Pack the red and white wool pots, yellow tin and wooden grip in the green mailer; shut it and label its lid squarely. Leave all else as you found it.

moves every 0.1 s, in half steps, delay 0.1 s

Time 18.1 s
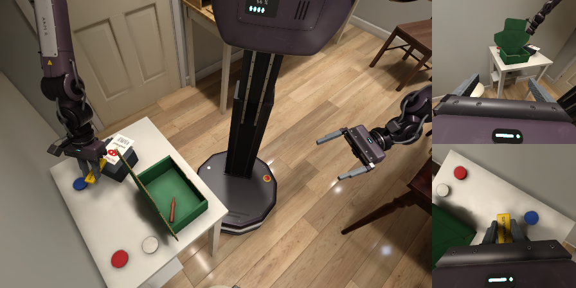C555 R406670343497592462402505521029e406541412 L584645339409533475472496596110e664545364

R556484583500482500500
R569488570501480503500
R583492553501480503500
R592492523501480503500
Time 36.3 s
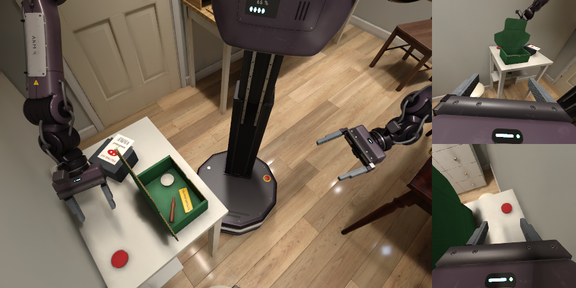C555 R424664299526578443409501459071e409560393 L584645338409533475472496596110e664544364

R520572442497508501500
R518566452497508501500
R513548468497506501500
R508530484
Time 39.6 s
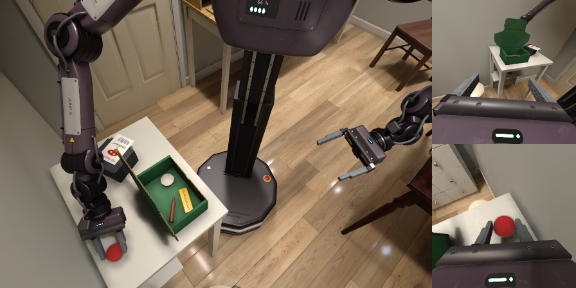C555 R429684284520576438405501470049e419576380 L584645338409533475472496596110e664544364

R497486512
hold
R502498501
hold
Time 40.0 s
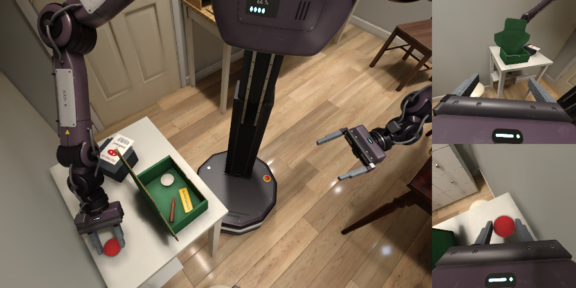C555 R429682285520576438405501470049e418575381 L584645338409533475472496596110e664544364

R501496503
R498488511500502500500
R493478519500504500500
R485462538501508498500
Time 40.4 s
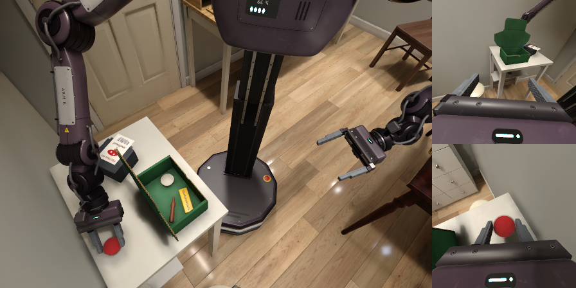C555 R428680287519576438404501472049e416573384 L584645338409533475472496596110e664544364

R482446555501510498500
R478438569501512498500
R477438578504514498500
R477438580504514498500
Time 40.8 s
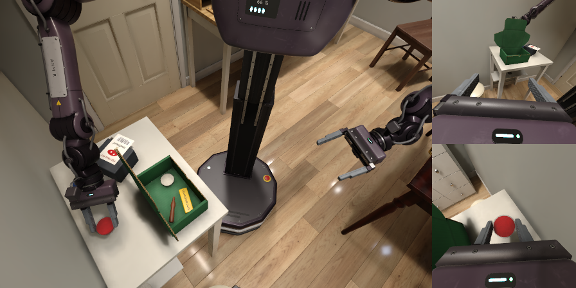C555 R424667301514577438402503481049e408559398 L584645338409533475472496596110e664544364

R482438581502514497500
R484438580501516498500
R485440583501518498500
R491442585501518498500
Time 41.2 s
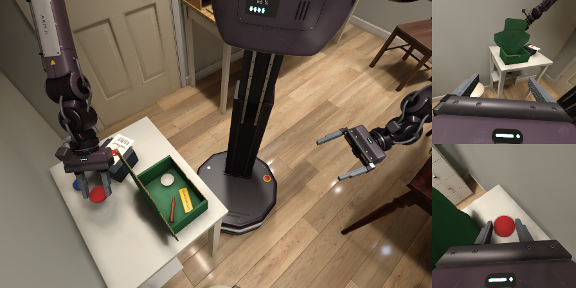C555 R420653319507578438400504494049e406541411 L584645338409533475472496596110e664545364

R495442587503518499500
R499444587503520499500
R507446585501522498500e523422543
R520452584501526498500
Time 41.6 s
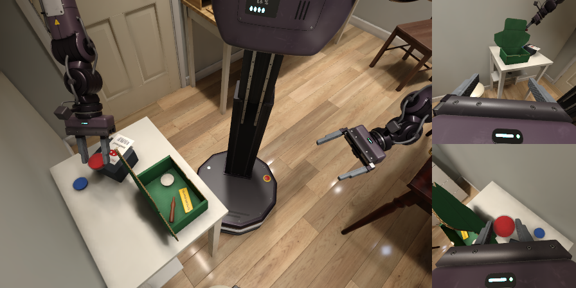C555 R420641339498579439401505510049e409522421 L584645338409533475472496596110e664545364

R532462580502530501500
R546484562502532501500
R559506538502534501500
R565530513504536500500
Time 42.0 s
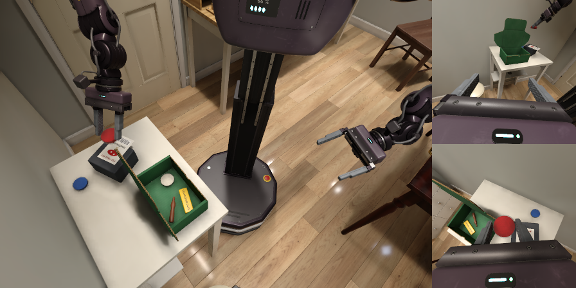C555 R430637352483580442406504534049e411518423 L584645338409533475472496596110e664545364

R566548493504536500500
R562562473502534501500
R556570464503532502500
R549572457503528502500
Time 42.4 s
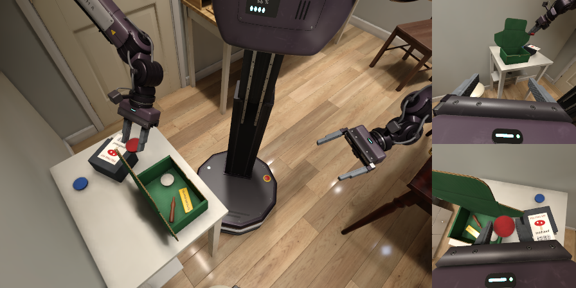C555 R443650347468581451418503558049e406548410 L584645338409533475472496596110e664544364

R542574453502526501500
R536580454502524501500
R530584457502520501500
R521588464503516499500
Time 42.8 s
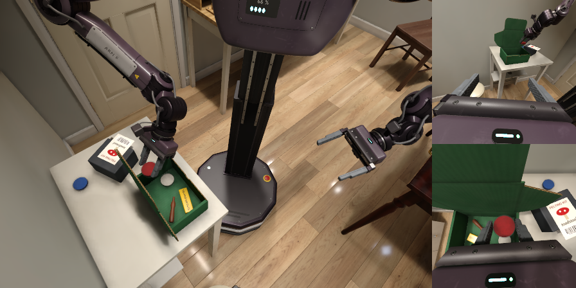C555 R451668336458581459430501572049e414573398 L584645338409533475472496596110e664544364

R516590472503512499500
R512586481501508498500
R508576488500506500500
R503556495
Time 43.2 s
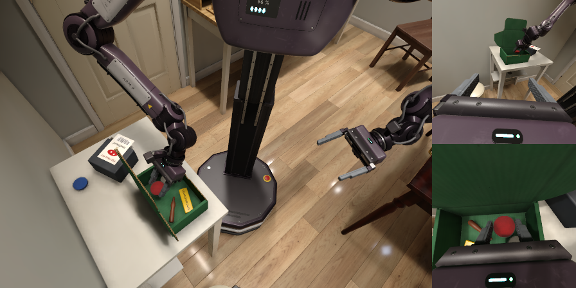C555 R454687331455582463436500577049e424587394 L584645338409533475472496596110e664544364

R500538500
R499522502
R499512502
R501508503
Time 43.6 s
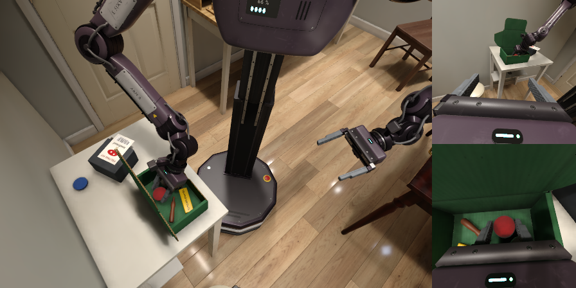C555 R454693330455582464436499577049e427590393 L584645338409533475472496596110e664544364

R502506501501500498510
R499504502
hold
hold
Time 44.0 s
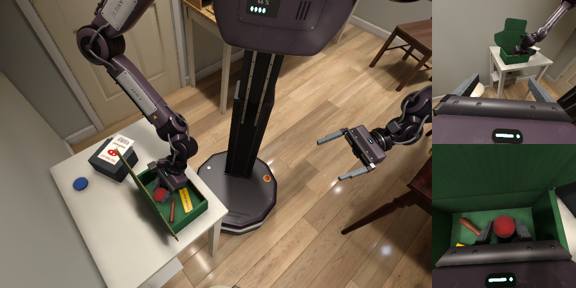C555 R454695330456582464436500577059e427590393 L584645338409533475472496596110e664544364

hold
hold
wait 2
R503486499499498502500
R508474498499492502500
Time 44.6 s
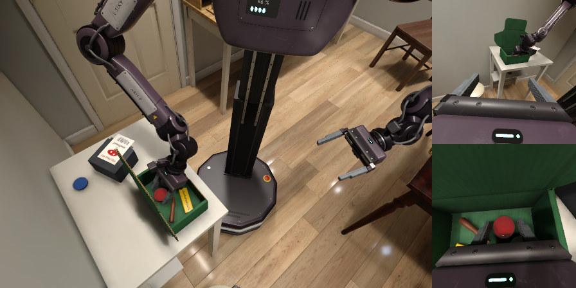C555 R454693330455582464436499577059e427590393 L584645338409533475472496596110e664544364

R516464494497482501500
R525460490497472501500
R531460489497468501500
R534464488497464501460
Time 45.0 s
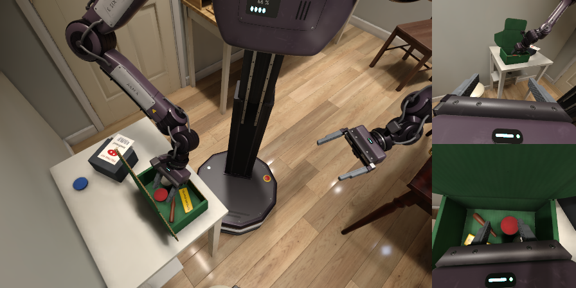C555 R460685328463581455422500563059e422584390 L584645338409533475472496596110e664545364

R534464488496462502460
R534464488496464502460
R535464487497464501500
R535464487497464501460
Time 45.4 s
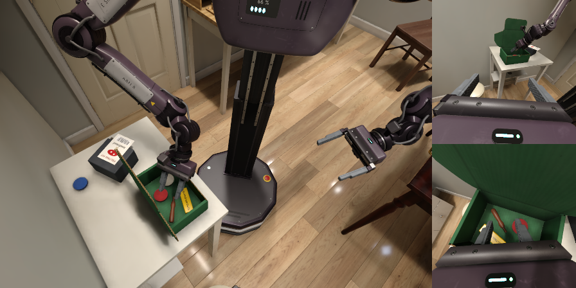C555 R468677325476579444408500538034e419579387 L584645338409533475472496596110e664545364

R534464488497464501466
R534464488496462500500
R534466488496462500500
R535466487497464501500
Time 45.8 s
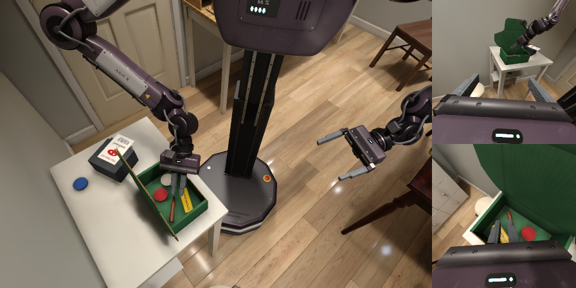C555 R475669321493578437401500511000e415574387 L584645338409533475472496596110e664545364

R535464487498464499500
R534464488497462498500
R534466488497462498500e487470494
R534466488497464498500
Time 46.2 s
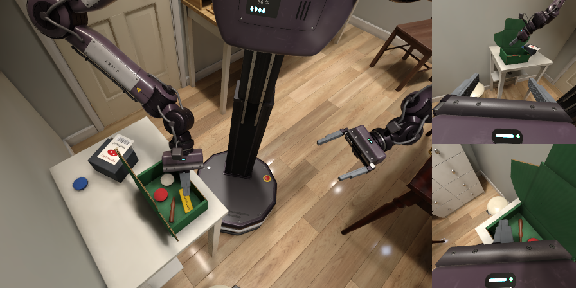C555 R483662318512576437402500482000e412567387 L584645338409533475472496596110e664545364

R534466488497464498500
R534466488496464500500
R534466488498466499500
R528470489498470499500
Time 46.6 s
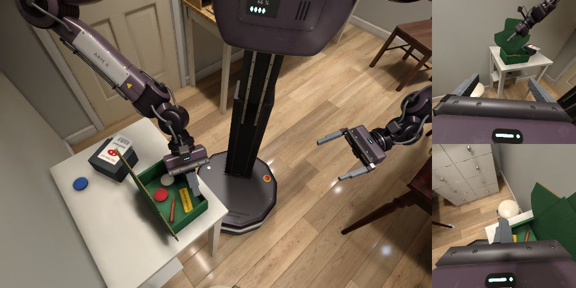C555 R491654315529575441410500456000e410562386 L584645338409533475472496596110e664544364

R519478493498478499500
R513488499498486499500
R506494502498492499500
hold
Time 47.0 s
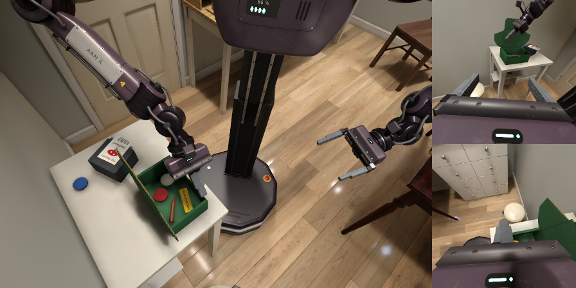C555 R494651314537574444417500445000e410561385 L584645338409533475472496596110e664544364

hold
hold
B500501497
B500504487
B500508473
